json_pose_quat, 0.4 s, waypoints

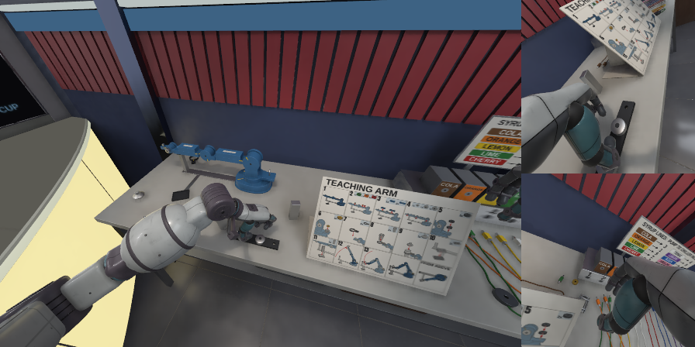R 539 -641 1112, -1 0 -100, 86 -50 -1, 54, tips 21 21 153, 30 95 154, 5 96 154. L 562 36 886, 0 0 -100, -55 84 0, 30, tips 24 -23 133, 24 -93 135, 9 -54 93. Base. Head 3 39. Camera 187 5 1482, 78 4 -63, 5 -100 0
{"right": {"position": [0.539, -0.641, 1.112], "rotation": [0.003, -0.867, -0.498, 0.002], "gripper": 0.054, "thumb": [0.021, 0.021, 0.153], "index": [0.030, 0.095, 0.154], "middle": [0.005, 0.096, 0.154]}, "left": {"position": [0.562, 0.036, 0.886], "rotation": [0.002, -0.287, 0.958, -0.001], "gripper": 0.030, "thumb": [0.024, -0.023, 0.133], "index": [0.024, -0.093, 0.135], "middle": [0.009, -0.054, 0.093]}, "base": [0.000, 0.000, 0.000], "head": [0.053, 0.681]}

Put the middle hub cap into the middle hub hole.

{"right": {"position": [0.539, -0.641, 1.111], "gripper": 0.055, "middle": [0.005, 0.095, 0.154]}, "left": {"position": [0.549, 0.025, 0.861], "rotation": [0.001, -0.286, 0.958, -0.001], "middle": [0.009, -0.054, 0.092]}}
